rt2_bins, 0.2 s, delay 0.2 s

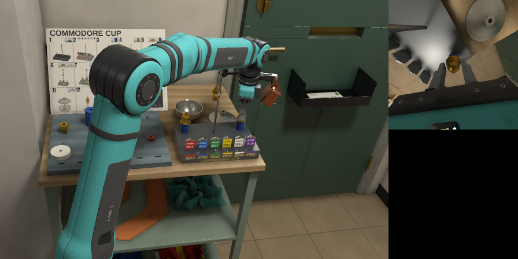R 658 -405 880, 0 1 -100, 100 -9 0, 35. Camera -502 -244 1590, 82 0 -57, 5 -100 8

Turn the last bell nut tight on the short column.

0 128 128 129 129 128 44 199
